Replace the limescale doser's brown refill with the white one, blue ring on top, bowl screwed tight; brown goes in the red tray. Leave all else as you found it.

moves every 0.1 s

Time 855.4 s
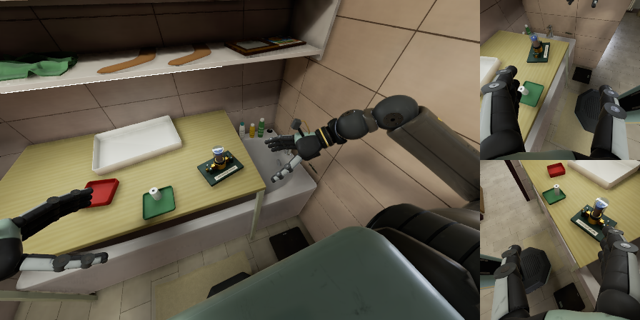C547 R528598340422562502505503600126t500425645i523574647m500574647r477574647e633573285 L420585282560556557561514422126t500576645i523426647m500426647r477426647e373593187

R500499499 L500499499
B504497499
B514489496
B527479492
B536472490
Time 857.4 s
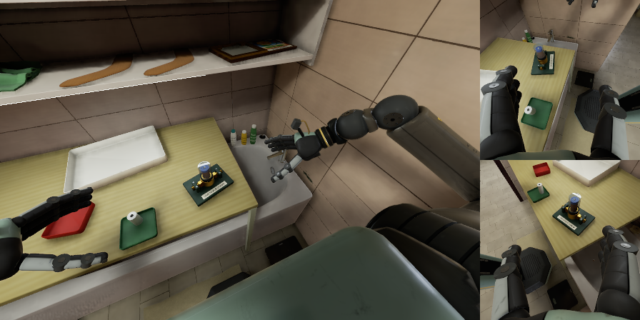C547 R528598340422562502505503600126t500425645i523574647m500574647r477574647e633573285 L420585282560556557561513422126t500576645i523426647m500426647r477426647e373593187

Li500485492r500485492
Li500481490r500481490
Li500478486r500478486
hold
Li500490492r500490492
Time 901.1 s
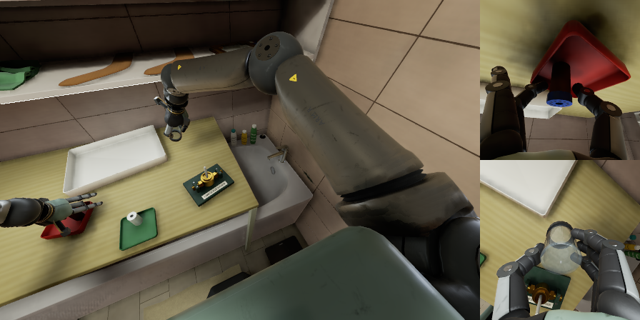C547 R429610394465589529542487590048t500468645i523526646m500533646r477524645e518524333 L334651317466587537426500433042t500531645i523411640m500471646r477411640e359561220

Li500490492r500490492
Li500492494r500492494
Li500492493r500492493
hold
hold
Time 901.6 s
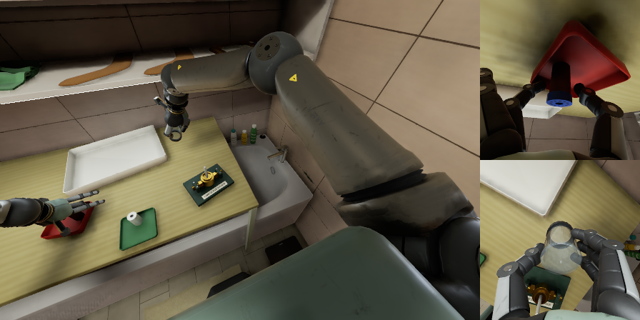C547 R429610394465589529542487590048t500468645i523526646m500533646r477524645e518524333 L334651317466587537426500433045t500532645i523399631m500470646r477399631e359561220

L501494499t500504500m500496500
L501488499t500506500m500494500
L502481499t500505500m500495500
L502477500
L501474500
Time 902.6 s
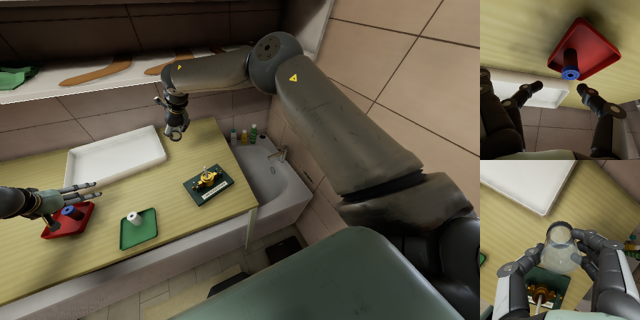C547 R429610394465589529542487590048t500468645i523526646m500533646r477524645e518524333 L344634317468586539423500437055t500537645i523398629m500464646r477398629e358556216

L552499497500508500500
L552502497500508500500
L552504497500508500500
L552505497499508500500
L552504497499508499500
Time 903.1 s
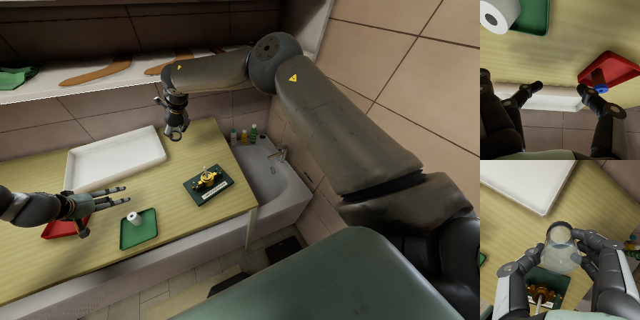C547 R429610394465589529542487590048t500468645i523526646m500533646r477524645e518525333 L371636316474586543414499449055t500537645i523398629m500464646r477398629e359557219

L551504497500508499500e502503517
L549504497500507500500e502502521
L544503497500507500500
Rm500485496r500497499 L533502498500505500500
L522501498500503500500
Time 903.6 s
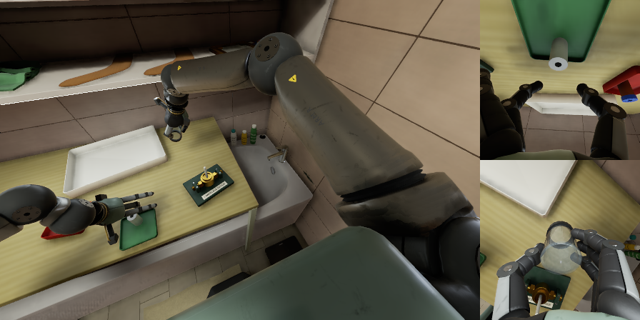C547 R429611394465589529542487590048t500468645i523526646m500533646r477524645e517525333 L393638315480586546408500460055t500537645i523398629m500464646r477398629e360560229

L511500499500502500500
L504500499
hold
hold
L499505496t500498500m500502500
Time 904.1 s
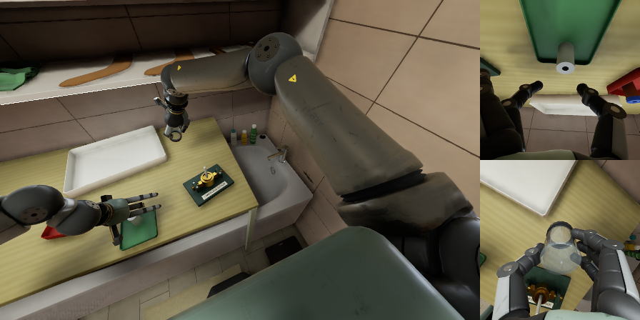C547 R429611394465589529542487590048t500468645i523526645m500533646r477524645e517525333 L397639315481586546408500462055t500537645i523398629m500464646r477398629e360560230

L498512494t500499500
L498518494t500495499i500502502m500507499r500502502
L499521496500500500500t500498500i500499500m500502500r500499500
L500520498t500496500i500500501m500505500r500500501
L501516499t500500501i500499499m500500501r500499499
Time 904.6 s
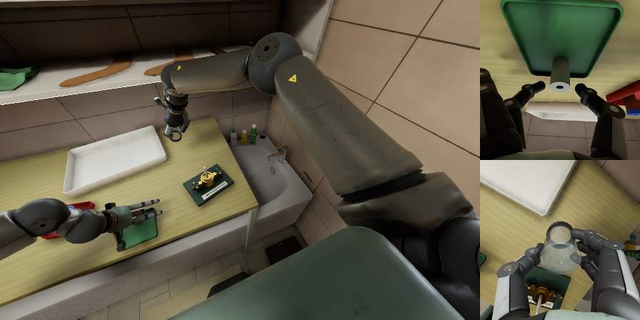C547 R429611394465589529542487590048t500468645i523526645m500533646r477524645e517525333 L396649313481587546408500462048t500534644i523397629m500469646r477397629e360564227

L502509500t500497500m500504500
L502504499t500494500m500506500
Lt500490500m500510500
L501499499t500488500m500511500
Lt500497500m500501500
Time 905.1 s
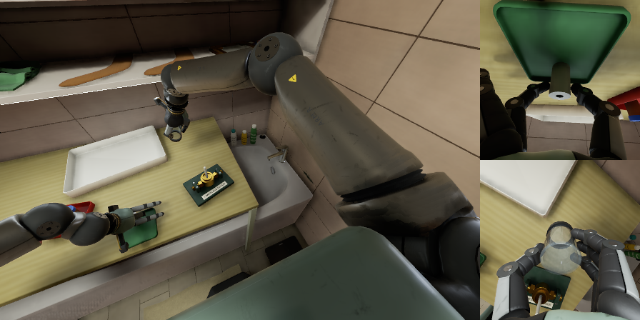C547 R429611394465589529542487590048t500468645i523526645m500533646r477524645e517525333 L396652313481587546408500462030t500526645i523397629m500478647r477397629e360566227

Lt500496499i500502502m500506498r500502502
Lt500493498i500506505m500513496r500506505
L501493499t500490497m500517494
L501487499i500506505m500515495r500506505
L502482500t500489497i500506505m500515495r500506505
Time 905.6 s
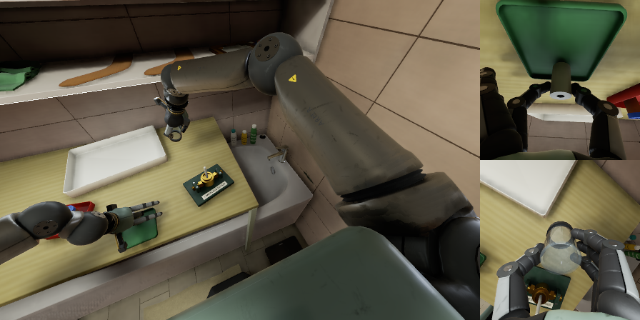C547 R429611394465589529542487590048t500468645i523526645m500533646r477524645e517525333 L396649313481587546408500462027t500525645i523403634m500480646r477403634e360565226

L503479501i500506505r500506505
L510477506500503500500i500507505r500507505e501489512
L519477512500506500500
L529479519500508500500
L537482524500510500500i500504502r500504502
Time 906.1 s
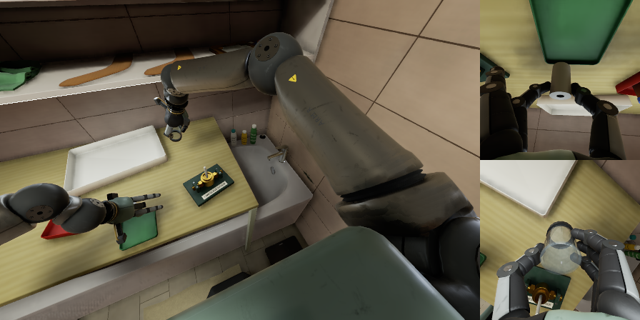C547 R429611394465589529542487590048t500468645i523526645m500533646r477524645e517525333 L403638318485587548405501469027t500524645i523411640m500480646r477411640e361560234

L541483527500512500500
L540483527500512500500i500504502r500504502
L540482526500512500500i500505502r500505502e516493537
L540482526500512500500e517491536
L540483525500512500500i500505502r500505502e519493534
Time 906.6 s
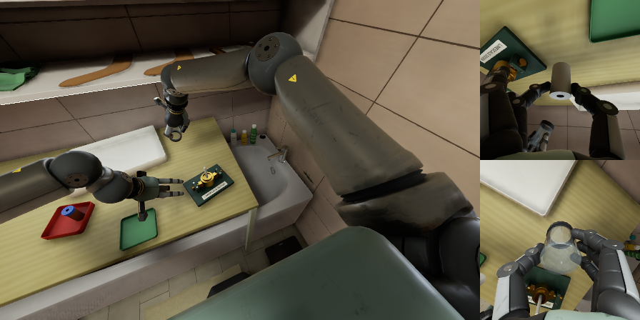C547 R429611394465589529542487590048t500468645i523526645m500533646r477524645e517525333 L423630331495587550401500489027t500524645i523417643m500480646r477417643e369557254

L540483526501512500500i500504502r500504502e521494532
L539483527501512500500e521494530
L540482527501512500500e524493530
L540482526500512500500
L539483526500512500500
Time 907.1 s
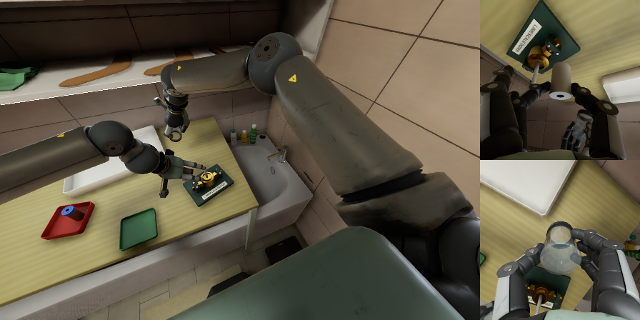C547 R429611394465589529542487590048t500468645i523526645m500533646r477524645e517525332 L446621348507587549401500514027t500524645i523422645m500480646r477422645e381553271

L536484524501511500500
L532486521501510500500
L525489516500508500500
L517492510500505499500
L509495505
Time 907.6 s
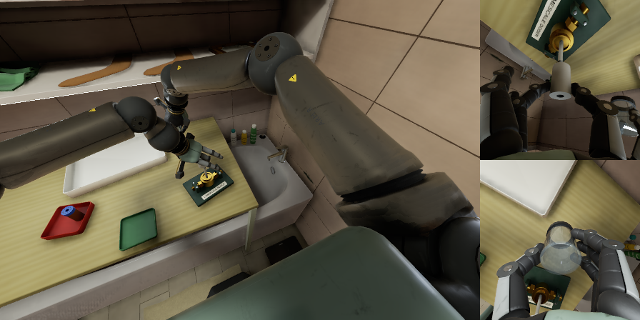C548 R429611394465589529542487590048t500468645i523526645m500533646r477524645e517525332 L460615358514587547404500529027t500524645i523422645m500480646r477422645e391550281

L503497500501501500500
L500498499
hold
L500500499
L500505498
